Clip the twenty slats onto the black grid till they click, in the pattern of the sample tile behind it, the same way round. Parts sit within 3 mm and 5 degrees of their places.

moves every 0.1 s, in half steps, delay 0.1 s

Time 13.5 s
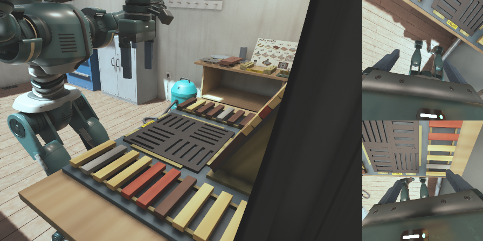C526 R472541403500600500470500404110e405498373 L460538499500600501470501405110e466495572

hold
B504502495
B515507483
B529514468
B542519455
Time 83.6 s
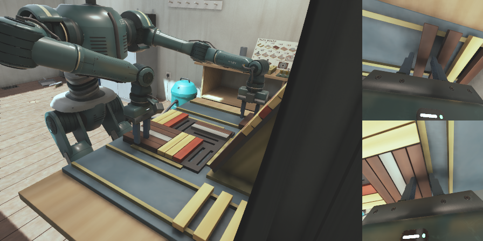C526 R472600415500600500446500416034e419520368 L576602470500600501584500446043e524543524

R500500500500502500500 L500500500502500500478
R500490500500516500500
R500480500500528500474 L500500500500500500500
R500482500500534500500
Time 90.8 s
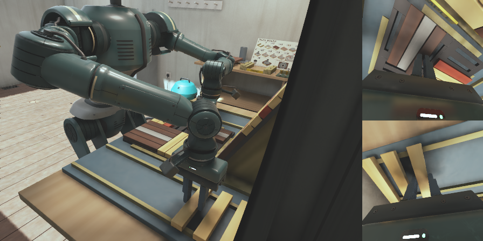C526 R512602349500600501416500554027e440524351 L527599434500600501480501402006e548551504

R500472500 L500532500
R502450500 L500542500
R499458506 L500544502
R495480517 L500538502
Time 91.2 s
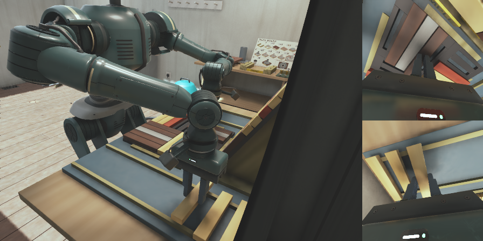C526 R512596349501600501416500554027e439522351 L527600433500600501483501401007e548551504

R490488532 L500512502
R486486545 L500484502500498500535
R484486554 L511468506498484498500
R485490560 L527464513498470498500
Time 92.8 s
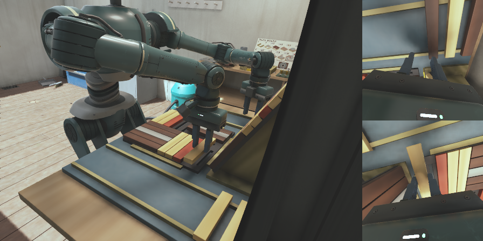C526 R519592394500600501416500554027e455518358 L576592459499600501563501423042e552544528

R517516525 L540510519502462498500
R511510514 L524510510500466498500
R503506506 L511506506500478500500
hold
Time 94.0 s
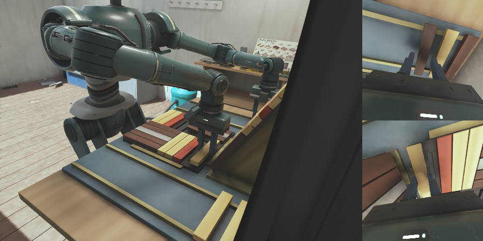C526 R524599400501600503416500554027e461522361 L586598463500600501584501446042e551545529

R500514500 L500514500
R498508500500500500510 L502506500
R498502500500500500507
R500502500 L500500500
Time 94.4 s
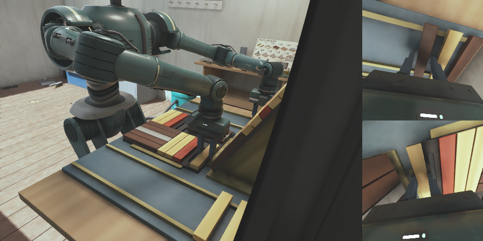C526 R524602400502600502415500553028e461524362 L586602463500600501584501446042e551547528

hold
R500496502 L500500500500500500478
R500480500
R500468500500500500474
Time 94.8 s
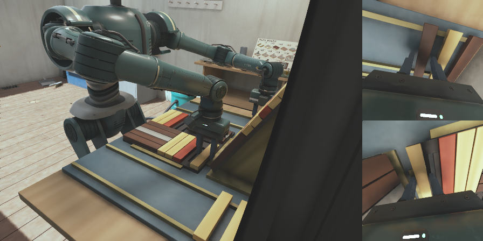C526 R524602400501600502415500553034e461524362 L586602463500600501584501445040e551547528

R500474500498500502500
R500490500496502503500
R500504500496502503500e507490507
R500514500e507500505 L500500500500500500492
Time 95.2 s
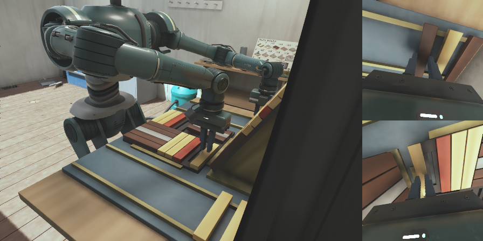C526 R524597400501600501416500554007e461521362 L586602463500600501584501445027e551547528

R500520500e505508503 Le498504500
R500526500 L500496500500502500500
R500528500 L498472500500514500500
R500530500 L500446500500528500500
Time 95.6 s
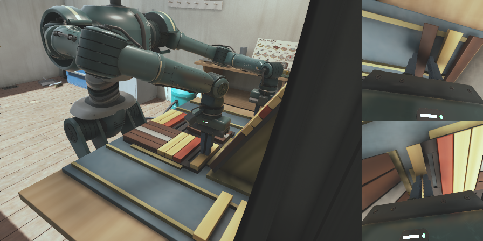C526 R524601400500600500416500554006e462522363 L586602463500600501584501445027e551547528

R500534500 L493456497500536500500
R500528500 L487478494500538500500
R500502500 L474490493500538500500
R498474498500500500536 L461490489500538502500
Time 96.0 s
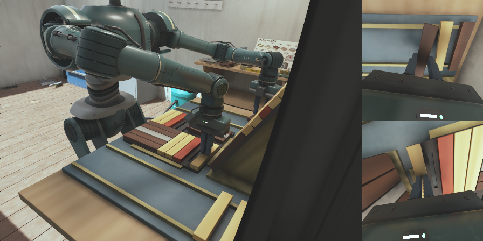C526 R524601400500600500416500554006e463522363 L584593463501600501568500426027e552543529

R485460487 L451490489502538502500
R470460469 L447492490500536500500
R453474446 L447498488500536500500
R439482428 L449500487500538500500
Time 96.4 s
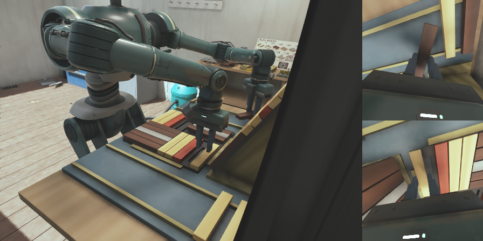C526 R520594396500600500416500554029e458519360 L574591461500600501544501410027e551543531

R432490421 L447500488500538500500
R432494419 L447500490500536500500
R439498416e417496473 L447500490500536502500
R450500412e429498481 L447500488500538502500
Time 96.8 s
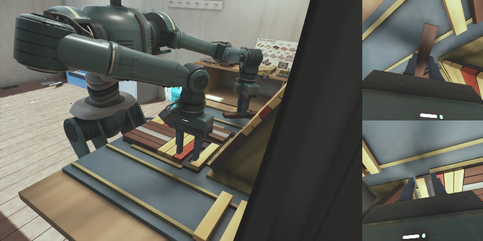C526 R507591380500600500416500554042e440517351 L563591458501600501517501401027e551544531

R482502408e457504490 L449502487500538500500
R514502406500500500500e496504499 L449502487500538500500
R545502414 L449504487500536500500
R567500426 L449506487500536500500
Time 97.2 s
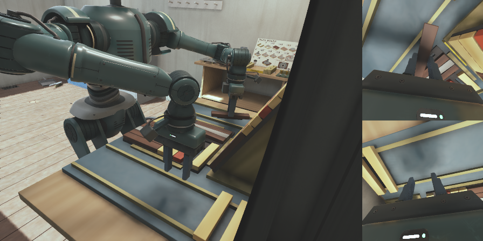C526 R502592360500600500416500554042e430518348 L551591455501600501488501401027e551545529

R579504434500500500500 L455512490502538500500
R579508442 L464514493500538502500
R560510460 L477516494500536502500
R539508478 L485516497500534500500
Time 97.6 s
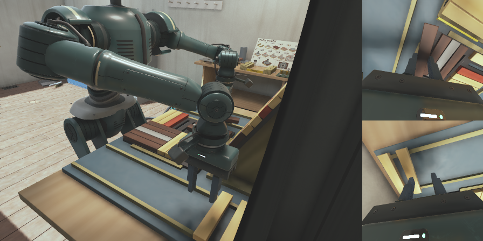C526 R518593345500600501416499554042e445521353 L542593453501600501461502408027e551546526

R519504490 L494510499500522500500
L498504500
hold
hold
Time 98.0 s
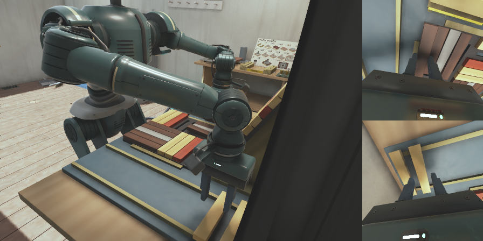C526 R523594342500600501416500554042e450523355 L539595453500600501446501416027e551547525

R502518500 L502516498
R504534499 L501530496
R502536502 L502526498
R500526502 L500514500
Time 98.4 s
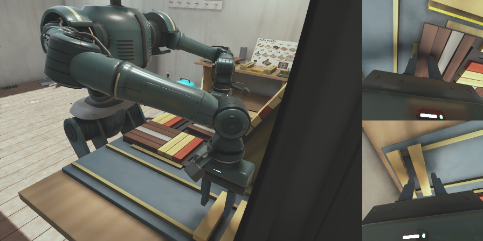C526 R523598342500600501416500554042e451525355 L540600452500600502446501416027e551548525

R500514500 L500508500
L500506500500500500510
L500504500500500500507
hold
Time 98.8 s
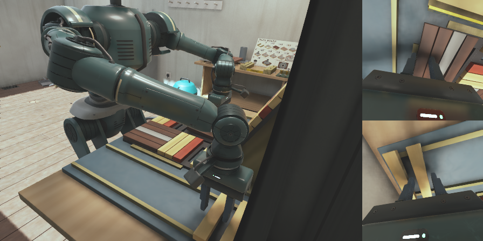C526 R523601342500600500416500554042e452527356 L540601452500600501446501416037e550549525

L500502500500500500500
R500500500500498500478 L500500500500498500500
L500490500500486500500
L500480500500472500474
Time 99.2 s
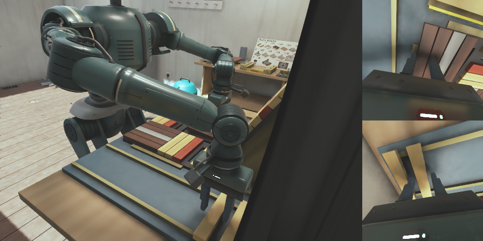C526 R523601342500600500415500553037e452527356 L540601452500600501447501415034e550549526

L500482500500464500500
L500490500500464500500
L498504500500464500500
R500500500500500500492 L498514500500466500500
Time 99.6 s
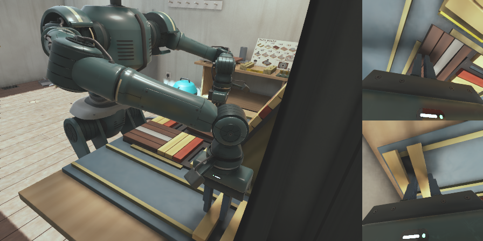C526 R523601342500600500415500553027e452527356 L540598452500600501471501404006e550549525

L500520500500480500500
R500496500 L500524500
R500472500 L500528500
R498448500 L500534500
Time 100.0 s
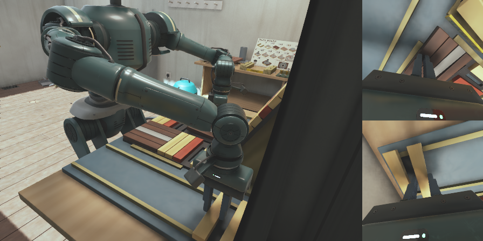C526 R523600342500600500415500553027e452526356 L540601452501600501484501401006e550550526

R491456506 L500536500
R481480516 L500530500
R463490530 L500504500
R446490539e439480477 L501476504500498502536
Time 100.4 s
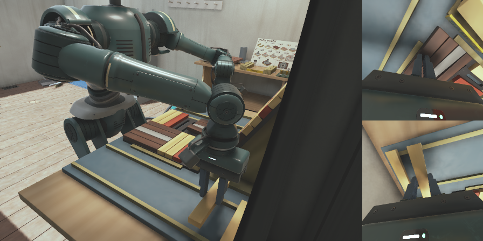C526 R519592344500600500415500553027e448522354 L540601452500600501484501401006e550551526

R434490549e437476479 L507460513500484500500
R429492556 L516458530500470498500
R434498561 L533472555500464500500
R443500566 L548482572500462500500
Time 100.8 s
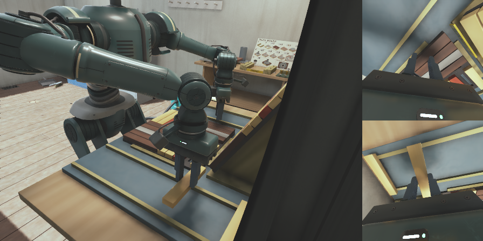C526 R505590355501600500415501553027e434518349 L542594457500600501499501400034e550548528

R461500575 L560492580500462500500
R481500583 L572496576500462500500
R506500584 L588500546500462500500
R526502583 L600500511500462500500
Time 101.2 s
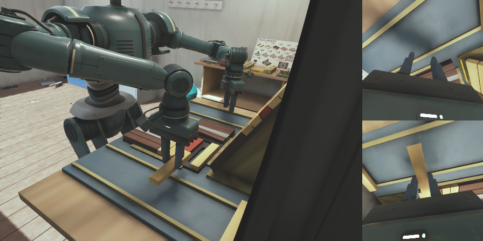C526 R498590372501600500416500554027e428517348 L556592473500600501528501404042e548544545

R540502580e567492518 L602500478502462500500
R547502576e574490525 L598500459502462500500
R551504574 L594500447500462500500
R550508572 L591502444500462500500
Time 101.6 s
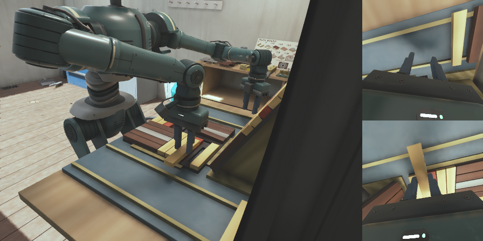C526 R507591389500600500415500553027e442515352 L578592468499600502554502416042e550544538

R545512563 L580504448500462498500
R536514550 L563508455500462498500
R525514534 L543510467500462498500
R514512520 L524510479502466498500
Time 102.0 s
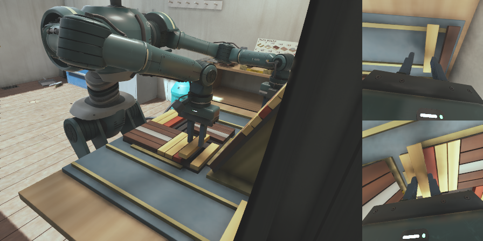C526 R516593402500600501415500553027e456517359 L594593459499600501576502435042e552543521

R506506509 L510506490502478498500
L503502495
R500500500500502500500
hold
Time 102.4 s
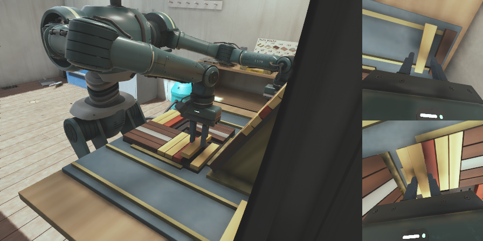C526 R517594404500600501416500554027e459518361 L597594457499600502584501446042e552542516

hold
R502506500500498500500 L500506500
R502512500 L502512502498500500500
R502520500 L502520500
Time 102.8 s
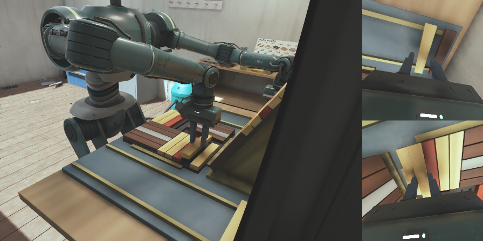C526 R517595404500600501415500553027e459518361 L597595457500600502584501446042e552543516

R502522500 L502524500
R500520500 L500524500
R500514500 L500522500
R500508500 L500514500
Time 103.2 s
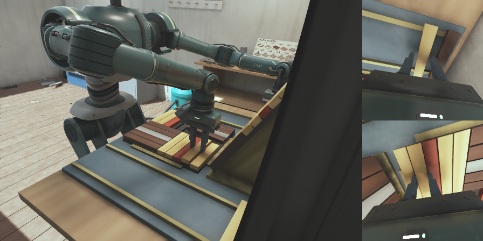C526 R517600404500600501415500553027e460521361 L597600457499600501584501446042e552545516

R498506500500500502510 L500506500
R498502500500500502507
hold
hold
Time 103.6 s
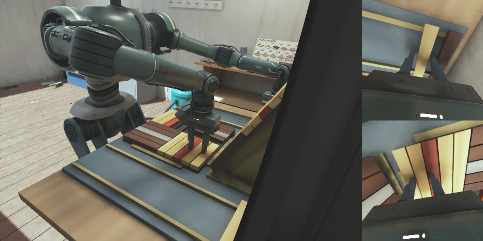C526 R517600404500600501415499553034e460522361 L597602457499600501584501446042e551545516

L500500500500500500478
R500490500
R500480500500500500474
R500480500
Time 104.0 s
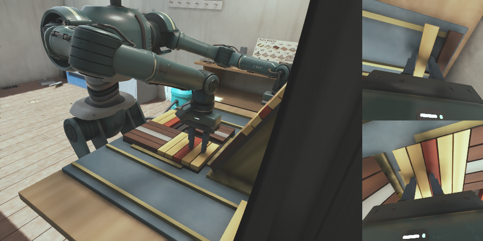C526 R517599404500600501415499553030e460521361 L597602457499600501584501446028e551545516

L500500500
R500504500
R500514498 L500500500500500500492
R500522500
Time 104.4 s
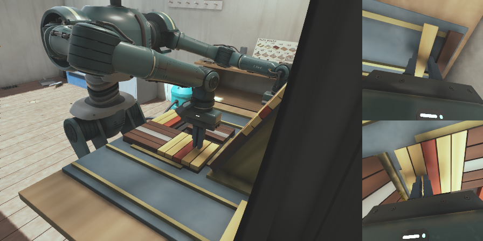C526 R517598404500600501415499553006e460520361 L597602457499600501584501446027e551545516

R500526500 L500496500
R500526500 L500472500
R500532500 L500448500
R500534500 L489456504
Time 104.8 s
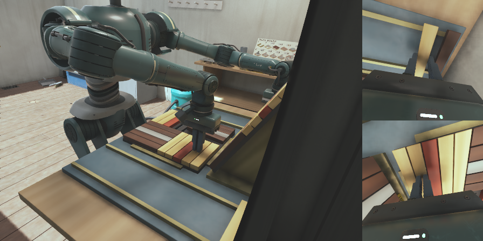C526 R517601404500600500415500553006e460522361 L597597457500600501584501446027e552544516

R500530500 L474478513
R500504500e498494498 L452490526
R497476496500502500540e493476497 L431490536
R489462486500502500540e479476488 L416490541
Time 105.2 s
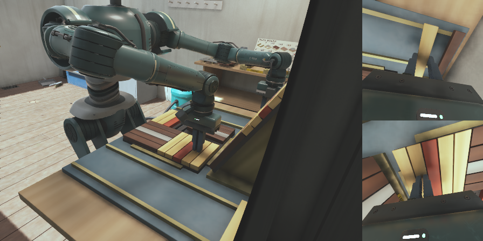C526 R517600404499600500415499553007e460521361 L589592461500600501584501446027e552543524

R478462472500500500540e463480479 L407492544
R463474444502500500540 L405496545
R448480422500500500540 L404500543
R442486411500500500538 L404500541502500500500
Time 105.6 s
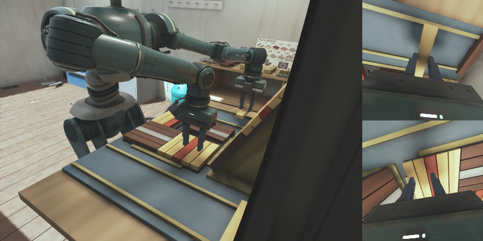C526 R511593395500600501416499554043e453517357 L568591470500600500584500446027e549545540

R444494411 L403502537
R454500407500500500500e420498475 L402502529
R465500405 L400502519
R491500402 L397502503
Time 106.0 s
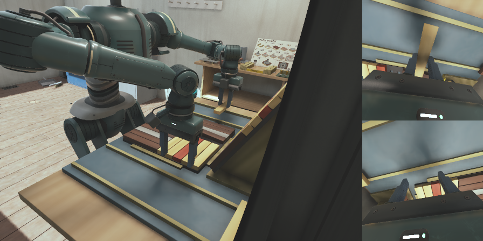C526 R500592375500600501416500554077e434517349 L547590477501600501584500446027e546545551

R520502402 L400502487
R551500413 L406502465
R569500424 L411502448e520524415
R579502432 L415504439e523504398
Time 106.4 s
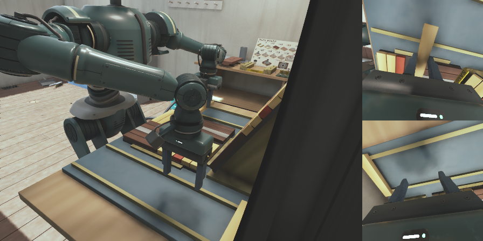C526 R507592355500600501416499554077e432518349 L526591473500600501584500446027e547548545

R582502437 L420506436e520494394
R579504444 L432512442e510496404
R571508454 L446518451e503494422
R551508470 L465516468e498498447
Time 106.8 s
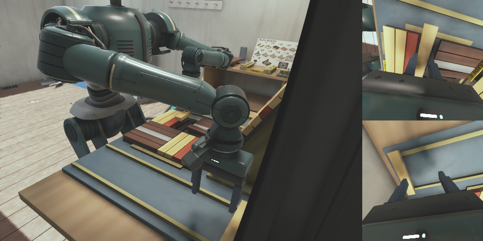C526 R523592341499600501416499554077e449522355 L510593460500600501584500446027e551549523

R532508484 L480512481e496502470
R515504493 L490508492
R506502499500500498500
R502500500
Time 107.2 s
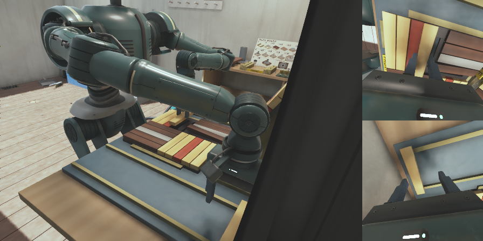C526 R529594338499600501416499554077e459525360 L506595456500600501584501446027e550549515

L500498500
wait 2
L502504502
L506510501500502500500
L504518501
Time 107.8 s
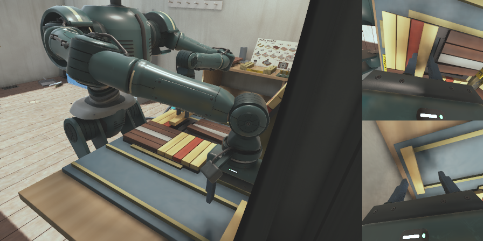C526 R529594338500600501416500554077e459525360 L506596456500600501584500446027e550549515

L502522500
L500520500
L500514500
L500508500
